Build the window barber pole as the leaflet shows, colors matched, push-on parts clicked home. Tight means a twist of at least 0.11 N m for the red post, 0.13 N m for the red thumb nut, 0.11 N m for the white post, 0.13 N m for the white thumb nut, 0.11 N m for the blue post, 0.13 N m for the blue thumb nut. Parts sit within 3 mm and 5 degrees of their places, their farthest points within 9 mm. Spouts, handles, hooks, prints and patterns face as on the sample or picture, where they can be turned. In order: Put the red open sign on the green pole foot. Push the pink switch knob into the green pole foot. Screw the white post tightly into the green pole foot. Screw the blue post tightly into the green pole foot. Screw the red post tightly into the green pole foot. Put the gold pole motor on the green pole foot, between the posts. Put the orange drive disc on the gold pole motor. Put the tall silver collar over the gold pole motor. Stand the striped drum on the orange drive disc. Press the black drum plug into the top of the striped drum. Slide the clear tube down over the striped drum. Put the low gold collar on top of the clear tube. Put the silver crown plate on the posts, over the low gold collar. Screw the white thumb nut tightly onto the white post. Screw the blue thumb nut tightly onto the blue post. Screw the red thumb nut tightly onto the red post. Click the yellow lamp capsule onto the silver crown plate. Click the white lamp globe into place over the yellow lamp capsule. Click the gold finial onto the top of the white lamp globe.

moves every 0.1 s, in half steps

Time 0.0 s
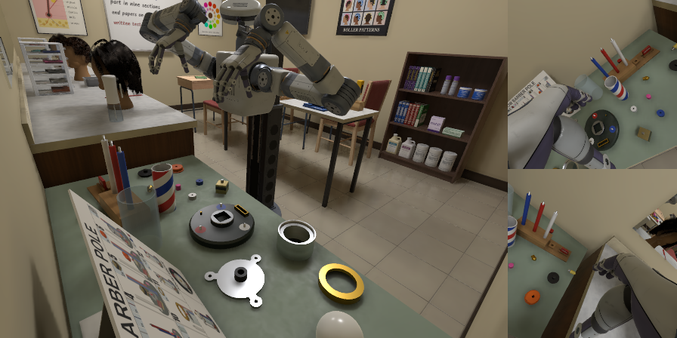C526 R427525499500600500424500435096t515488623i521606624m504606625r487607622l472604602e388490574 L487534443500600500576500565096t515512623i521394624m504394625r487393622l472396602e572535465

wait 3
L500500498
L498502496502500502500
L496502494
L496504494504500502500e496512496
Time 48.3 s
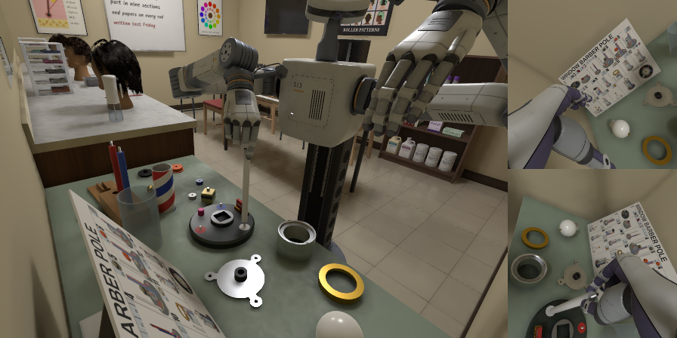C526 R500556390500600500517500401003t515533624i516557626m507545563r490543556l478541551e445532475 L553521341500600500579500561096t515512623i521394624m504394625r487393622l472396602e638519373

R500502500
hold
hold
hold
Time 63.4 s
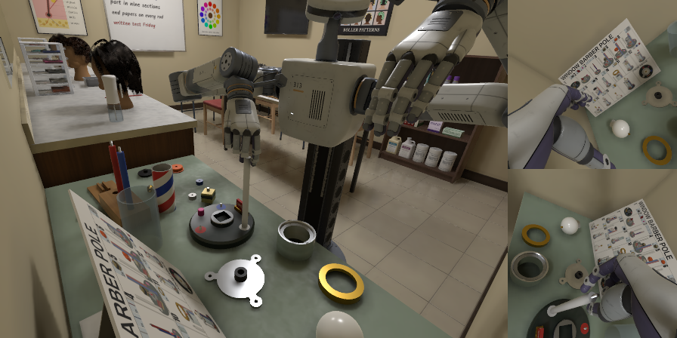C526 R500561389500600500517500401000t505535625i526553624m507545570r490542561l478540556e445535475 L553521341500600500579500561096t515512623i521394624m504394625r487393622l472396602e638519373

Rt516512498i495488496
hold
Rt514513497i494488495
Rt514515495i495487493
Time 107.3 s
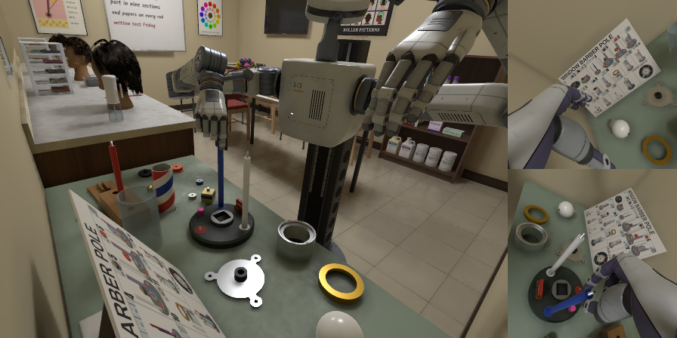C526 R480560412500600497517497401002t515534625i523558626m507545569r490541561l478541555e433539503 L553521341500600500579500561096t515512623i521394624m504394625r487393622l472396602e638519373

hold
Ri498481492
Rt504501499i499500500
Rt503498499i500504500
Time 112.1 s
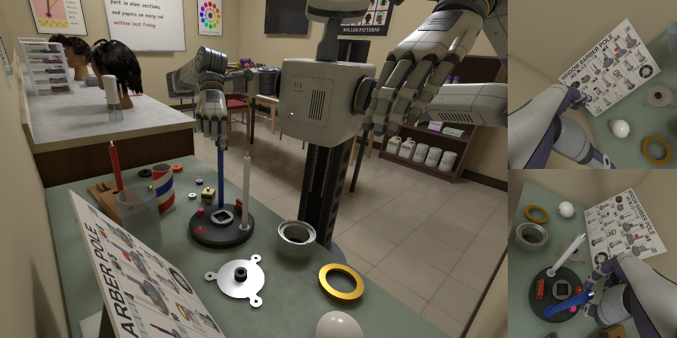C526 R480560412500600497517497401007t511532624i526561625m507545569r490541561l478541555e433539503 L553521341500600500579500561096t515512623i521394624m504394625r487393622l472396602e638519373

Rt495508499i505492499
Rt505513498i496488497
Rt511516496i491483494
Rt514512497i492486495
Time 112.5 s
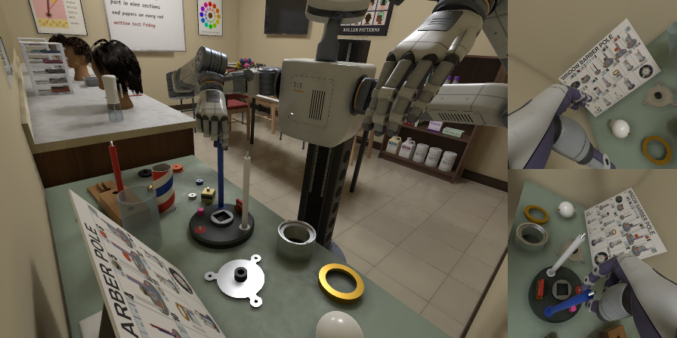C526 R480560412500600497517497401000t509538624i528555625m507545569r490541561l478541555e433539503 L553521341500600500579500561096t515512623i521394624m504394625r487393622l472396602e638519373

Rt514511497
Rt514512496i494486494
Rt513515495i494485493
Rt512516493i494484492
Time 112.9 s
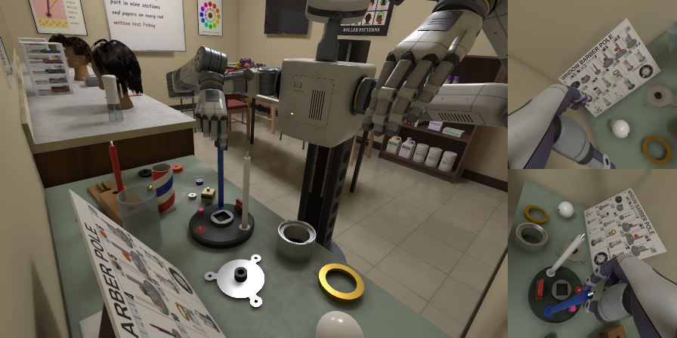C526 R480560412500600497517497401001t513535625i523557626m507545569r490541561l478541555e433539503 L553521341500600500579500561096t515512623i521394624m504394625r487393622l472396602e638519373

Rt512518493i495483492
Rt511520492
Ri500481492
Rt506521492
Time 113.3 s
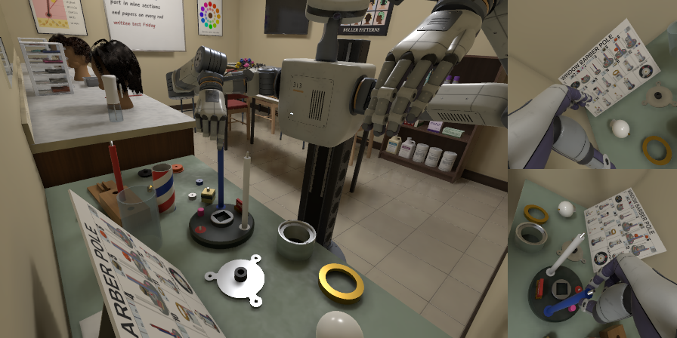C526 R480560412500600497517497401003t520534625i519558625m507545569r490541561l478541555e433539503 L553521341500600500579500561096t515512623i521394624m504394625r487393622l472396602e638519373

Rt503501499i497500500
Rt504499499i497503500
Rt504497499i497504499
Rt500498499i500504499
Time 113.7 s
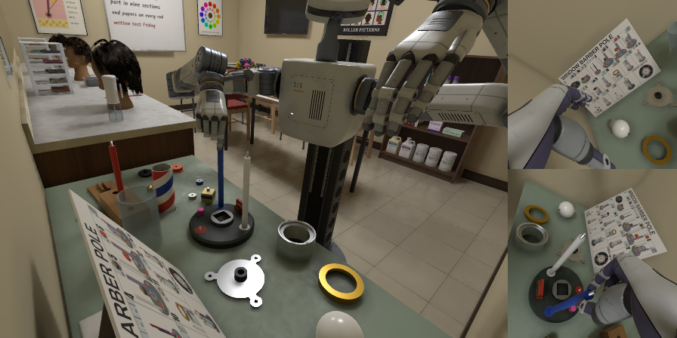C526 R480560412500600497517497401007t523531624i516561625m507545569r490541561l478541555e433539503 L553521341500600500579500561096t515512623i521394624m504394625r487393622l472396602e638519373

Rt493499500i506502500
Rt487502500i512499500
Rt486505500i514495500
Rt491507500i508494500
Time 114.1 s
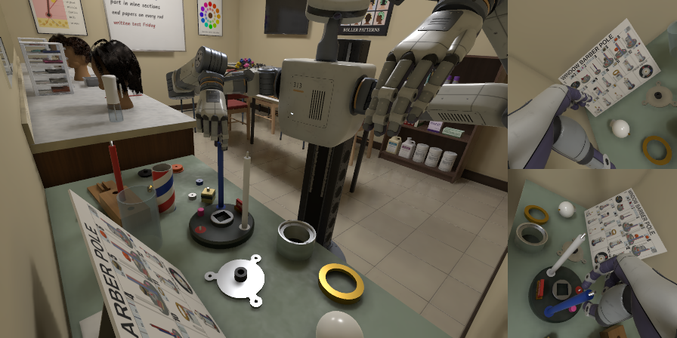C526 R480560412500600497517497401006t511532624i527561625m507545569r490541561l478541555e433539503 L553521341500600500579500561096t515512623i521394624m504394625r487393622l472396602e638519373

Rt501510499i499490498
Rt509515497i492485495
Rt512516495i491483493
Rt514511497i493486495
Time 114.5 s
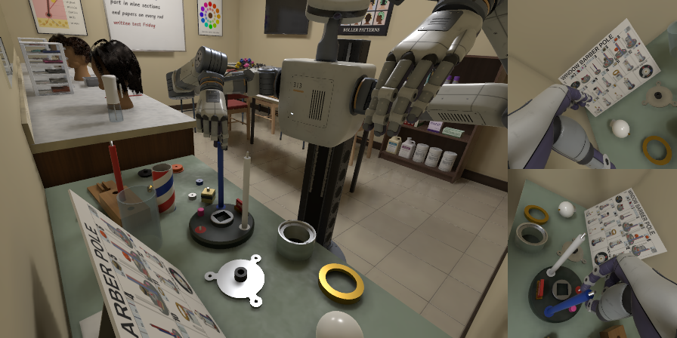C526 R480560412500600497517497401000t509538624i527555625m507545569r490541561l478541555e433539503 L553521341500600500579500561096t515512623i521394624m504394625r487393622l472396602e638519373

Rt514512496
Rt514513495i494485493
Rt513515494i493484492
Rt512517493
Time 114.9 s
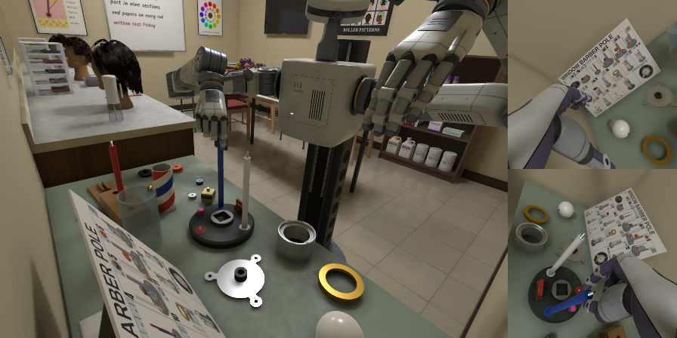C526 R480560412500600497517497401001t513535625i523557626m507545569r490541561l478541555e433539503 L553521341500600500579500561096t515512623i521394624m504394625r487393622l472396602e638519373

Rt512518493
Rt510520492i498482492
Ri499481492
Rt507521492
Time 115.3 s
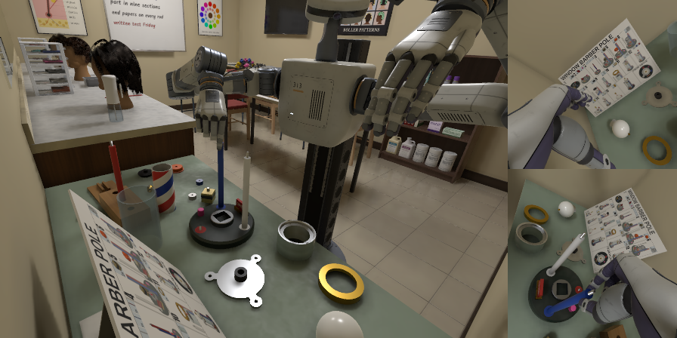C526 R480560412500600497517497401003t520534625i516558625m507545569r490541561l478541555e433539503 L553521341500600500579500561096t515512623i521394624m504394625r487393622l472396602e638519373

Rt503500499i499502500
Rt502497499i499505500
Rt501497499
Rt496498500i504503500
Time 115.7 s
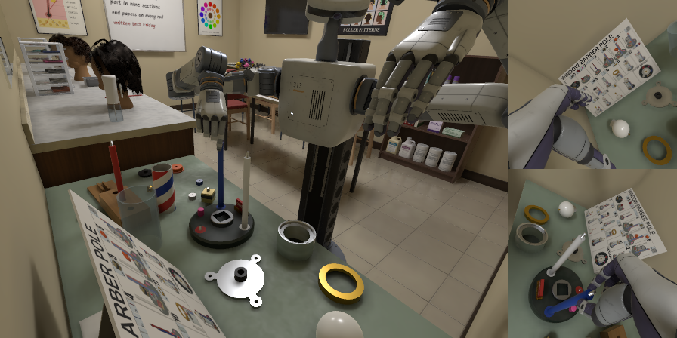C526 R480560412500600497517497401008t522531624i515562625m507545569r490541561l478541555e433539503 L553521341500600500579500561096t515512623i521394624m504394625r487393622l472396602e638519373

Rt489500500i510501500
Rt486504500i514497500
Rt489506500i511494500
Rt497509500i503492499
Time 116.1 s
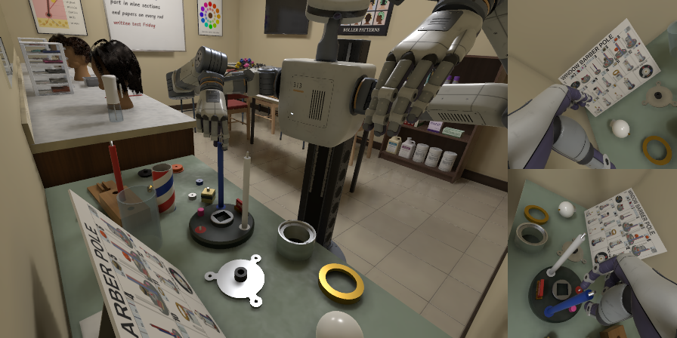C526 R480560412500600497517497401002t508534624i530558625m507545569r490541561l478541555e433539503 L553521341500600500579500561096t515512623i521394624m504394625r487393622l472396602e638519373

Rt507513498i495486496
Rt512516496i491483494
Rt514511497i492486495
Rt514512496
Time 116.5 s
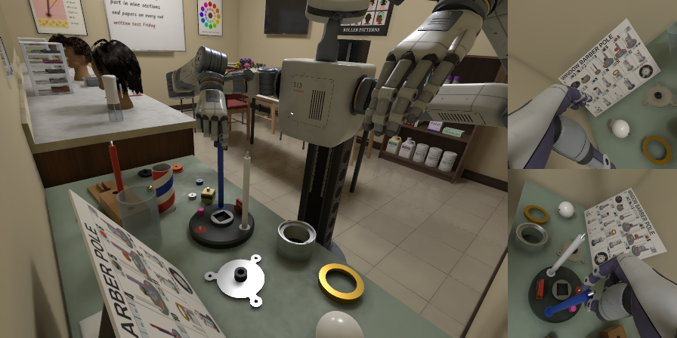C526 R480560412500600497517497401000t510537624i528555625m507545569r490541561l478541555e433539503 L553521341500600500579500561096t515512623i521394624m504394625r487393622l472396602e638519373

R500502500i493486493
Rt513515494
Rt512517493i494484492
Rt511519492i495483492
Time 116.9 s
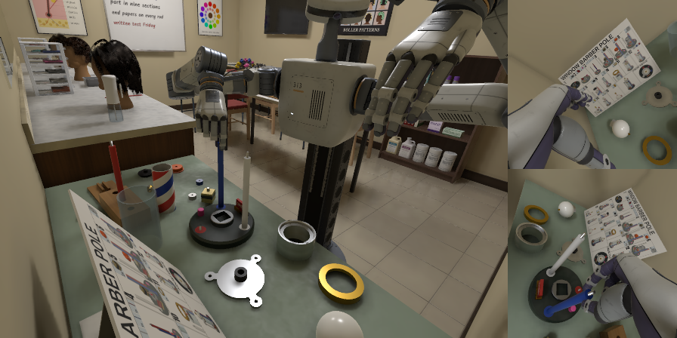C526 R480560412500600497517497401002t515534625i522558626m507545569r490541561l478541555e433539503 L553521341500600500579500561096t515512623i521394624m504394625r487393622l472396602e638519373

Ri496482492
Rt508521492
Ri499481492
Rt504501500i497500500
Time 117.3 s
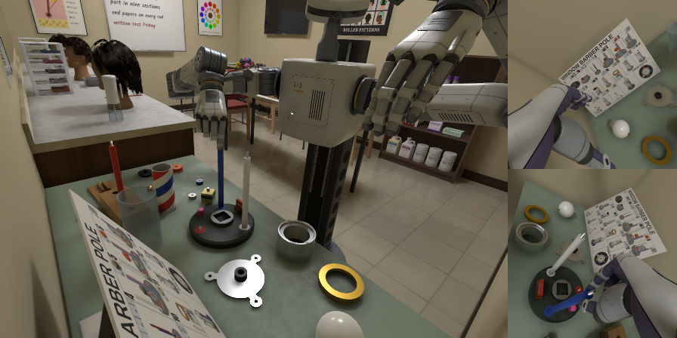C526 R480561412500600497517497401003t519533625i517558625m507545569r490541561l478541555e433539503 L553521341500600500579500561096t515512623i521394624m504394625r487393622l472396602e638519373

Rt505498499i498503500
Rt503497499i499505500
Rt499498499i502504499
Rt492499500i508502500
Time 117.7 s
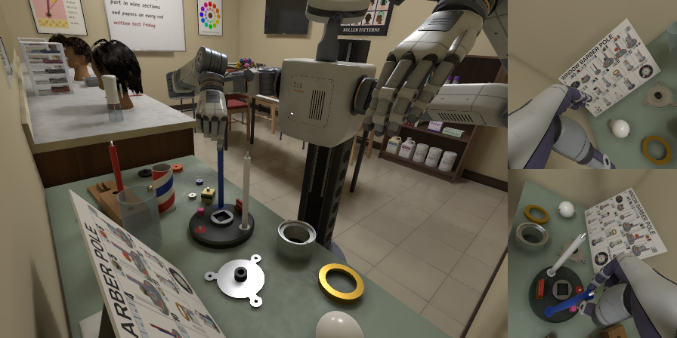C526 R480561412500600497517497401008t521530624i517562625m507545569r490541561l478541555e433539503 L553521341500600500579500561096t515512623i521394624m504394625r487393622l472396602e638519373

Rt487502500i513498500
Rt486505500i512495500
Rt493507500i506493500
Rt503512499i498489498
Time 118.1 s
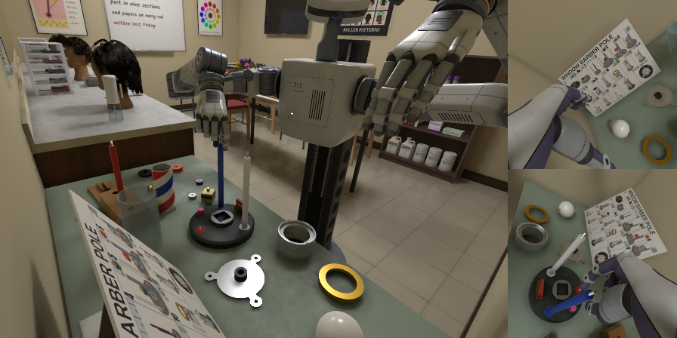C526 R480561412500600497517497401001t508536624i530557625m507545569r490541561l478541555e433539503 L553521341500600500579500561096t515512623i521394624m504394625r487393622l472396602e638519373

Rt511516497i492484495
Rt512516495i491483493
Rt514511496i493486494
Rt514512496
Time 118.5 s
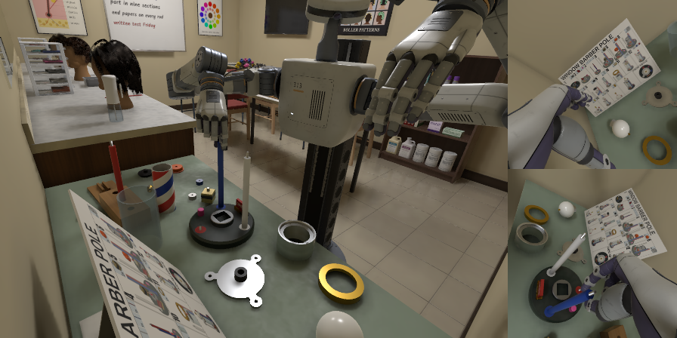C526 R480561412500600497517497401000t511536624i527556626m507545569r490541561l478541555e433539503 L553521341500600500579500561096t515512623i521394624m504394625r487393622l472396602e638519373

Rt514514495i494485493
Rt513516494i493484492
Rt512517493
Rt511519492
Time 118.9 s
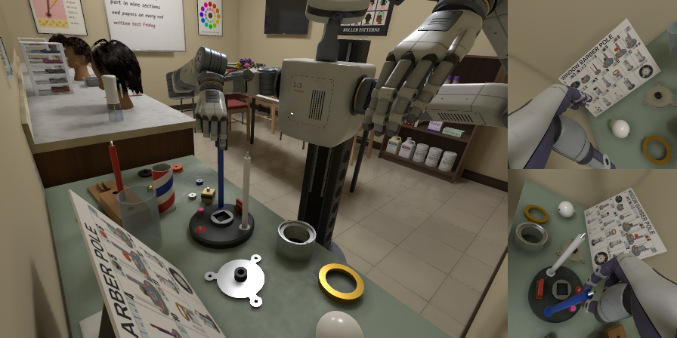C526 R480561412500600497517497401002t514534625i523558626m507545569r490541561l478541555e433539503 L553521341500600500579500561096t515512623i521394624m504394625r487393622l472396602e638519373

Ri496481492
hold
Rt509521492
Rt506499499i498502499
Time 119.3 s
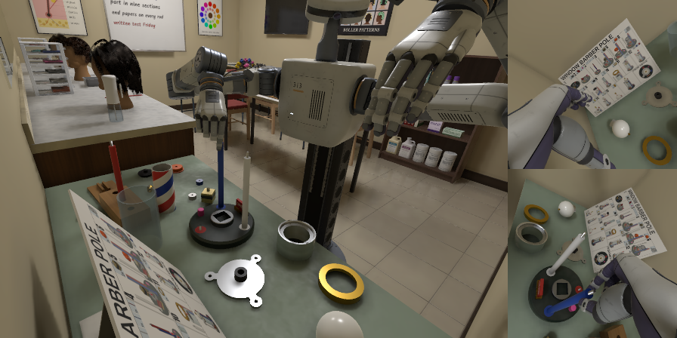C526 R480561412500600497517497401003t520534625i516558625m507545569r490541561l478541555e433539504 L553521341500600500579500561096t515512623i521394624m504394625r487393622l472396602e638519373

Rt504497500i499505500
Rt501496500i500505500
Rt495498500i505503500
Rt488501500i511500500
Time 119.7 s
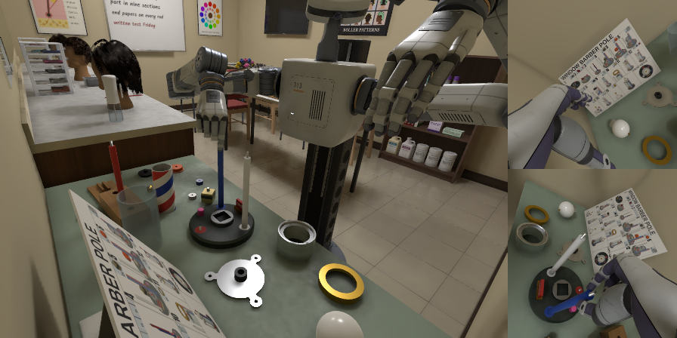C526 R480561412500600497517497401009t519530624i519563625m507545569r490541561l478541555e433539503 L553521341500600500579500561096t515512623i521394624m504394625r487393622l472396602e638519373

Rt485504500i513496500
Rt490506500i509494500
Rt499510499i501491499
Rt509515497i494485496
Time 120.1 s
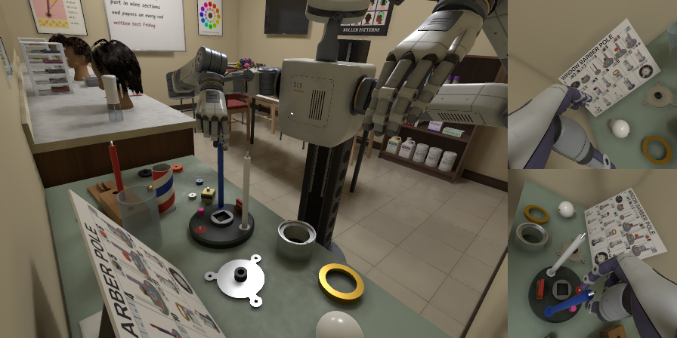C526 R480561412500600497517497401000t508537624i529556625m507545569r490541561l478541555e433539503 L553521341500600500579500561096t515512623i521394624m504394625r487393622l472396602e638519373

Rt512517495i491483493
Rt514511497i492486495
Rt514512496i493486494
Rt514513495
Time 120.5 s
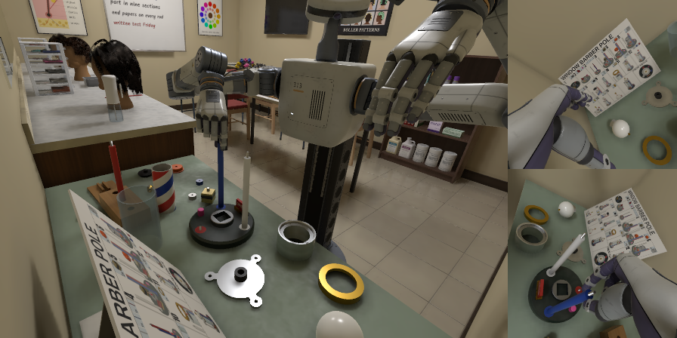C526 R480560412500600497517497401001t512535625i525557626m507545569r490541561l478541555e433539503 L553521341500600500579500561096t515512623i521394624m504394625r487393622l472396602e638519373

Rt512516494i495484492
Rt511518493i495483492
Rt511519492
hold
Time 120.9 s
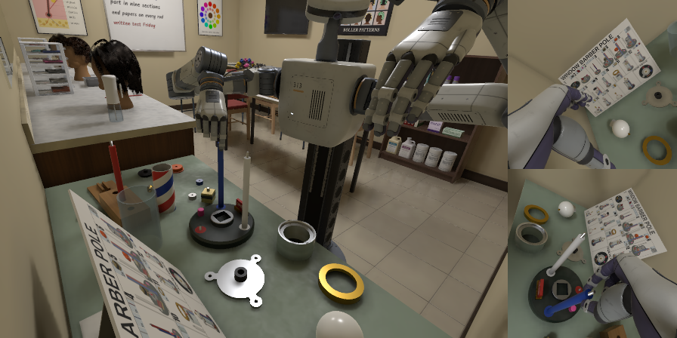C526 R480561412500600497517497401002t515534625i522558626m507545569r490541561l478541555e433539503 L553521341500600500579500561096t515512623i521394624m504394625r487393622l472396602e638519373

Rt509521492i498481492
hold
Rt507500499i494501499
Rt507497499i493504499
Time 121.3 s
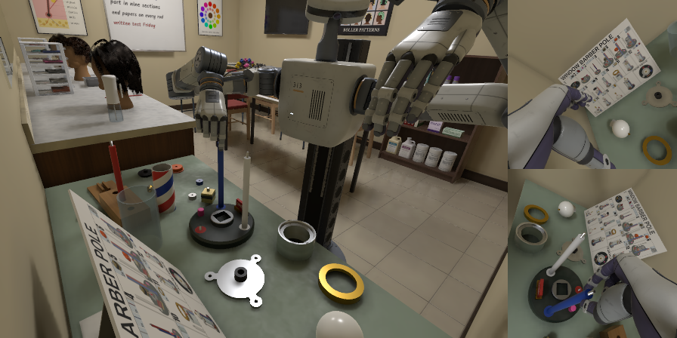C526 R480561412500600497517497401005t518532625i519559626m507545569r490541561l478541555e433539503 L553521341500600500579500561096t515512623i521394624m504394625r487393622l472396602e638519373

Rt507497499i494504499
Rt499498500i501503500
Rt491500500i509501500
Rt486503500i513498500
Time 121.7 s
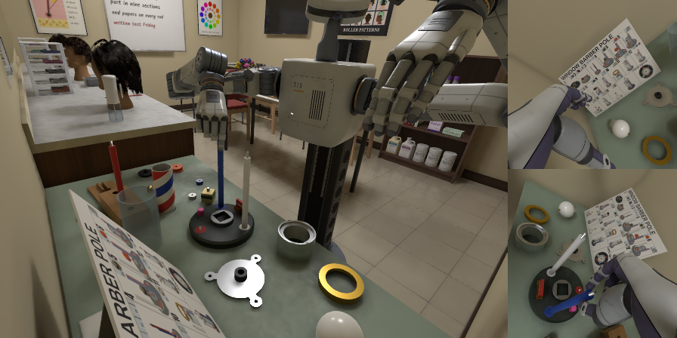C526 R480561412500600497517497401008t516530624i522562625m507545569r490541561l478541555e433539503 L553521341500600500579500561096t515512623i521394624m504394625r487393622l472396602e638519373

Rt487505500i512495500
Rt495508499i505493499
Rt505512498i496487497
Rt511516496i491483494
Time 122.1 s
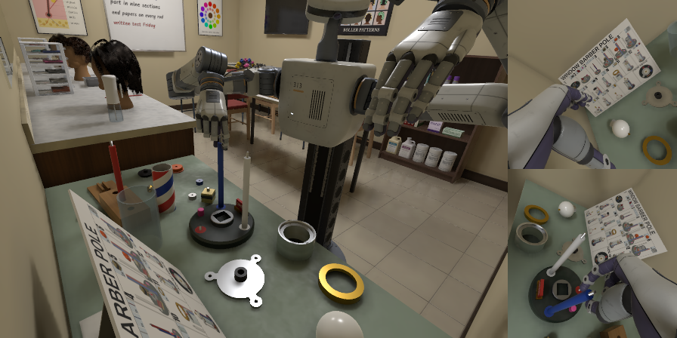C526 R480561412500600497517497401000t509537624i529555625m507545569r490541561l478541555e433539503 L553521341500600500579500561096t515512623i521394624m504394625r487393622l472396602e638519373

Rt514512498
Rt514512497
Rt514513496i493486494
Rt513514495i492485493
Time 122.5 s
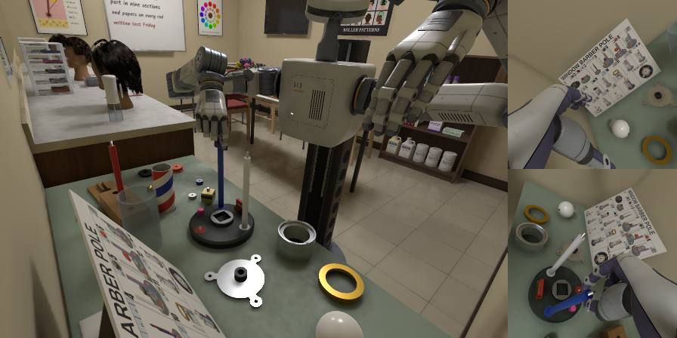C526 R480560412500600497517497401000t511536625i527556625m507545569r490541561l478541555e433539503 L553521341500600500579500561096t515512623i521394624m504394625r487393622l472396602e638519373

Rt513516493i493484492
Rt512518493i495483492
Rt510520492i497482492
Ri497481492
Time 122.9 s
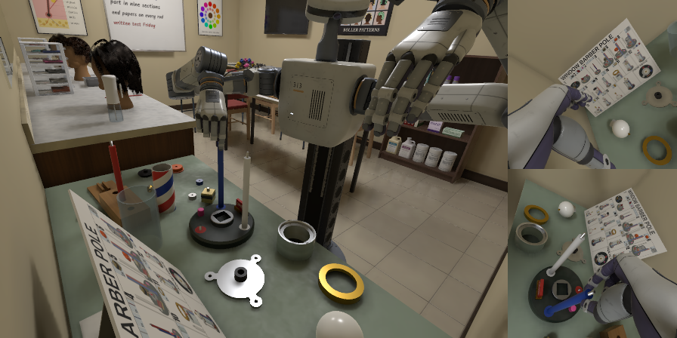C526 R480561412500600497517497401003t517534625i519558626m507545569r490541561l478541555e433539503 L553521341500600500579500561096t515512623i521394624m504394625r487393622l472396602e638519373

Rt508521492
Rt505501499i497500499
Rt505498499i496502499
Rt505497499i496504499
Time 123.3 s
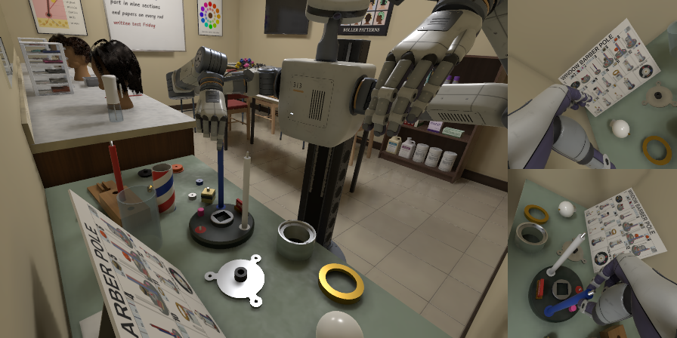C526 R480561412500600497517497401006t521531624i516560625m507545569r490541561l478541555e433539503 L553521341500600500579500561096t515512623i521394624m504394625r487393622l472396602e638519373

Rt501498499i501503500
Rt493499500i506503501
Rt487502500i512499500
Rt486505500i513496500
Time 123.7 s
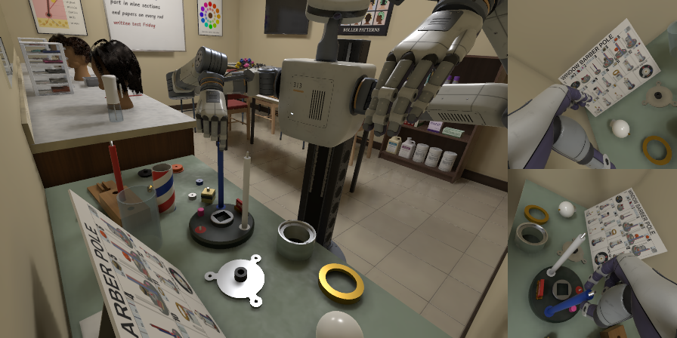C526 R480561412500600497517497401007t513531624i525562625m507545569r490541561l478541555e433539503 L553521341500600500579500561096t515512623i521394624m504394625r487393622l472396602e638519373

Rt492507500i508494500
Rt501510499i499490498
Rt509515497i492484495
Rt512516495i491483493
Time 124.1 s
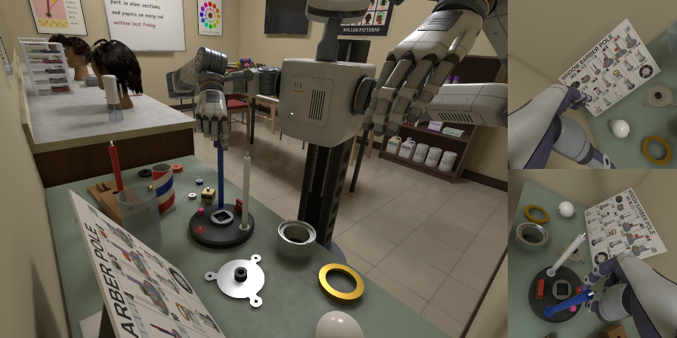C526 R480561412500600497517497401000t509537624i528555625m507545569r490541561l478541555e433539503 L553521341500600500579500561096t515512623i521394624m504394625r487393622l472396602e638519373

Rt514511497i493486495
Rt514512496
Rt514514495i495485493
Ri495484492
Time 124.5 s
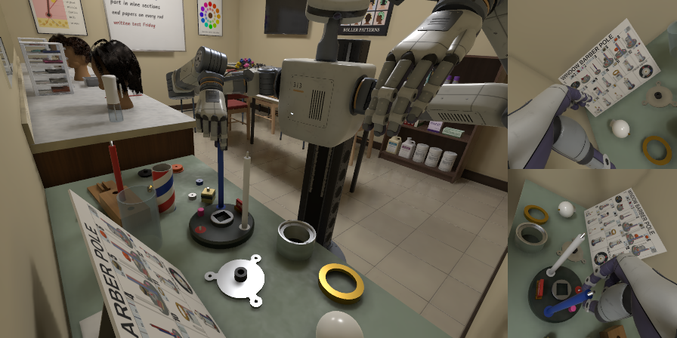C526 R480561412500600497517497401001t513535625i525557626m507545569r490541561l478541555e433539503 L553521341500600500579500561096t515512623i521394624m504394625r487393622l472396602e638519373

Rt512517493i495483492
Rt511518493i495482492
Rt511519492
Ri495482492
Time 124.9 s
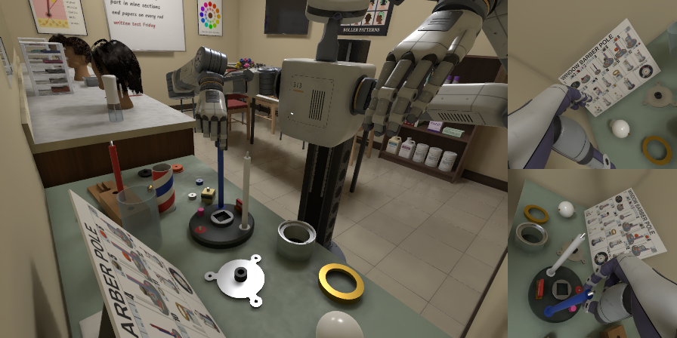C526 R480561412500600497517497401001t514535624i523558626m507545569r490541561l478541555e433539503 L553521341500600500579500561096t515512623i521394624m504394625r487393622l472396602e638519373

Rt510520492
Rt509499500i494502500
Rt507497500i497504500
Rt504497500i498505500
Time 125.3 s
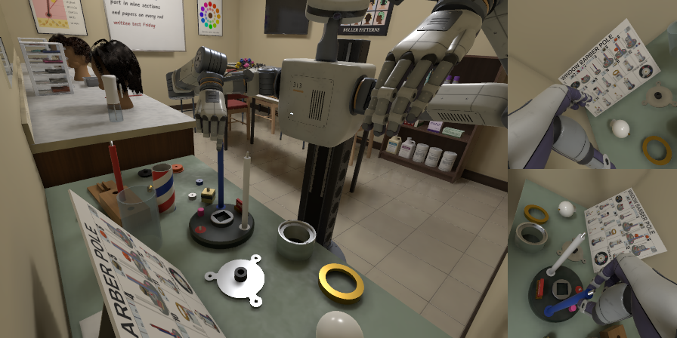C526 R480561412500600497517497401006t522531625i516561626m507545569r490541561l478541555e433539503 L553521341500600500579500561096t515512623i521394624m504394625r487393622l472396602e638519373

Rt497498499i503503499
Rt490500500i510501500
Rt486504500i514497500
Rt489506500i511494500
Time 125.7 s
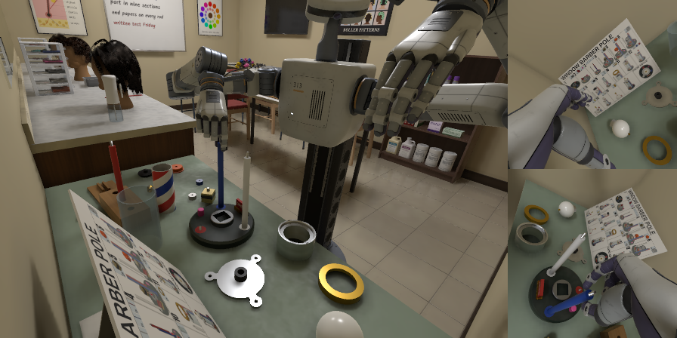C526 R480561412500600497517497401006t510532625i528561625m507545569r490541561l478541555e433539503 L553521341500600500579500561096t515512623i521394624m504394625r487393622l472396602e638519373

Rt497509499i503491499
Rt507513497i495486496
Rt512516496i491483494
Rt514512497i492486494
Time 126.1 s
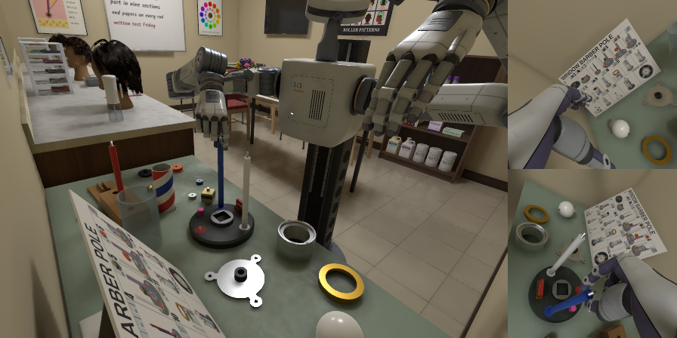C526 R480561412500600497517497401000t510537624i528555625m507545569r490541561l478541555e433539503 L553521341500600500579500561096t515512623i521394624m504394625r487393622l472396602e638519373

hold
Rt513513495
Rt513515494i493485492
Rt513516493i493484492
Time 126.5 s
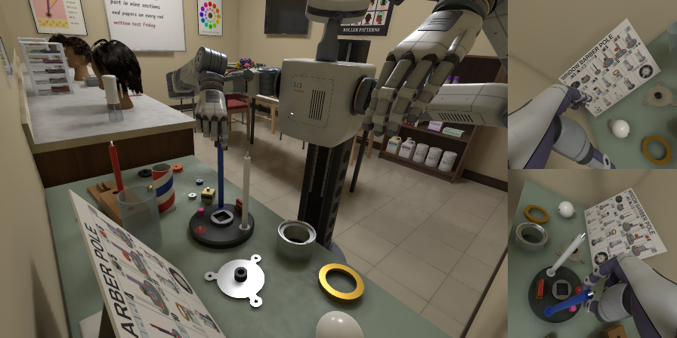C526 R480561412500600497517497401000t512536624i526556625m507545569r490541561l478541555e433539503 L553521341500600500579500561096t515512623i521394624m504394625r487393622l472396602e638519373

Rt513517493
Rt512519492i494483492
hold
Ri494482493
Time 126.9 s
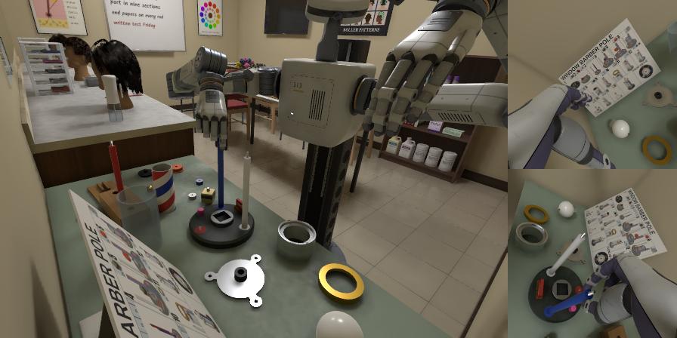C526 R480561412500600497517497401002t515534624i523558625m507545569r490541561l478541555e433539503 L553521341500600500579500561096t515512623i521394624m504394625r487393622l472396602e638519373

Rt506517494i495485494
Rt506509497i496492497
Rt505499499i499502499
Rt505497500i499504500
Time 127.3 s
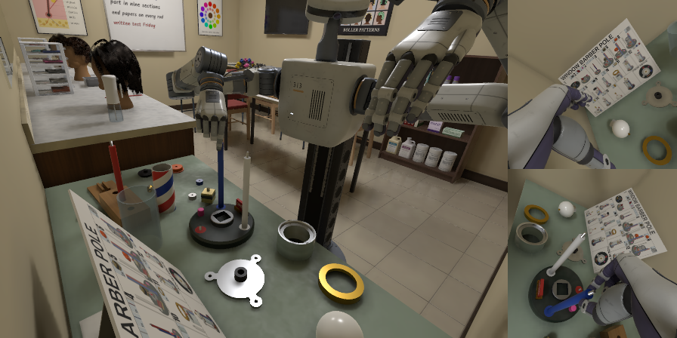C526 R480561412500600497517497401004t519533624i516559625m507545569r490541561l478541555e433539503 L553521341500600500579500561096t515512623i521394624m504394625r487393622l472396602e638519373

Rt504497500i500504500
Rt500498500i501503500
Rt498499500i503502500
Rt497499500
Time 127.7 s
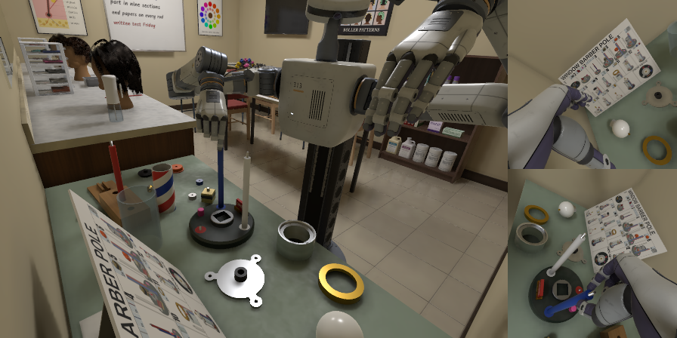C526 R480561412500600497517497401009t522530624i517563625m507545569r490541561l478541555e433539503 L553521341500600500579500561096t515512623i521394624m504394625r487393622l472396602e638519373

R500502500t499500500i499500500m500500501r500500501l500500501
Rt496500500i497500500m500499504r500499503l500498503
Rt495500500m499499505r500499505l500499502
Rt495504500i499497500l501498503
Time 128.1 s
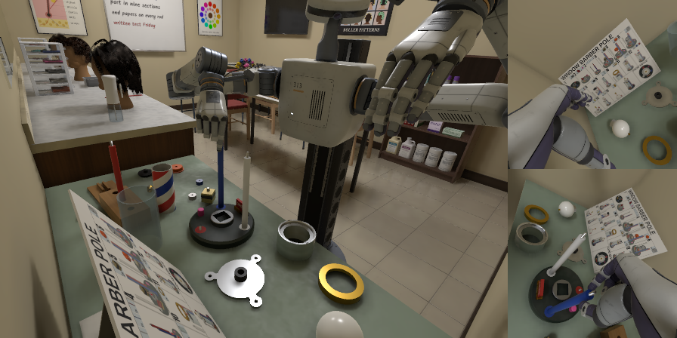C526 R480561412500600497517497401009t516530624i515563625m506544573r490540565l478540558e433539503 L553521341500600500579500561096t515512623i521394624m504394625r487393622l472396602e638519373

Ri500496500
Rt499504500i500496500
Rt500499500i501496500
Rt500499500i500495500
Rt500505499i500496499r500500499
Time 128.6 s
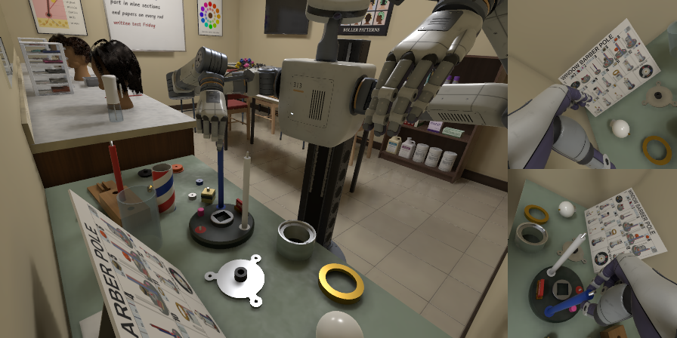C526 R480561412500600497517497401005t515531625i516559626m506544574r490540566l479539559e433539503 L553521341500600500579500561096t515512623i521394624m504394625r487393622l472396602e638519373

Rt501510497i501493497m500500497r500500497l500501498
Rl501500497
Rt501510498i501492498m500500497r500500497l501500497
Ri501492498m500500497r500500497l501500497
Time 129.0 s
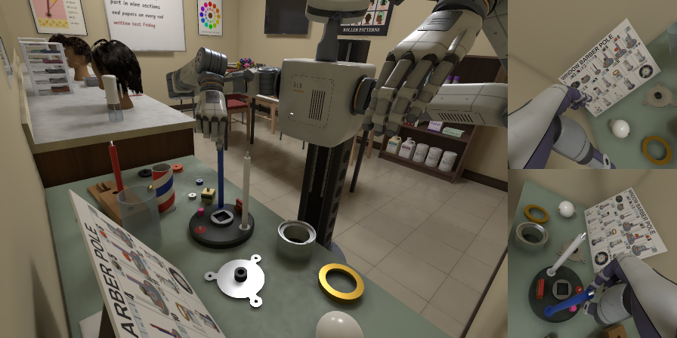C526 R480561412500600497517497401003t515533624i516558625m506544571r490540563l479539557e433539503 L553521341500600500579500561096t515512623i521394624m504394625r487393622l472396602e638519373

Rm500500497r500500497
Ri502491497m500500497r500500497l500500498
Rt501510497m500500497r500500497l500500498
Ri502490497m500500497l500501498
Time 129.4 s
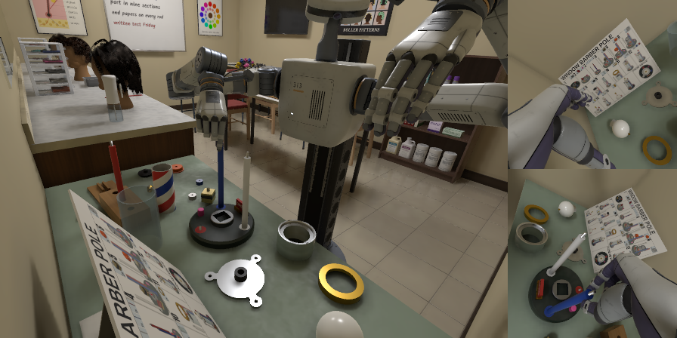C526 R480561412500600497517497401003t515533625i516558626m506544567r490540559l479539554e433539503 L553521341500600500579500561096t515512623i521394624m504394625r487393622l472396602e638519373

Rm500500497r500501497l500501498
Rt501511497i501490496m500500497
Ri501489496m500500497l500501499
Rr499501499l500501499
Rt502512496
Ri502489496r499501499l500501499
Rm500501499r500502499
